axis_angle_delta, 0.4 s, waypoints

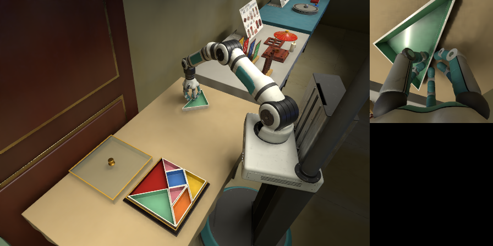R 486 -495 815, -13 4 -99, 55 -83 -11, 28, tips 0 -22 147, 21 -7 146, 12 18 146, -13 18 146, -21 -7 147. Base. Camera 285 783 1805, 14 -71 -69, -98 -21 2

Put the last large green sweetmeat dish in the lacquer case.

position: 0.0 0.0 -0.1; rotation: -0.33 -0.17 0.93 0.7; gripper: 2.0; thumb: 0.0 0.5 0.0; index: -0.4 0.1 0.0; middle: -0.2 -0.4 0.0; ring: 0.3 -0.3 0.0; little: 0.5 0.1 0.0
base: 0.0 -0.1 0.0
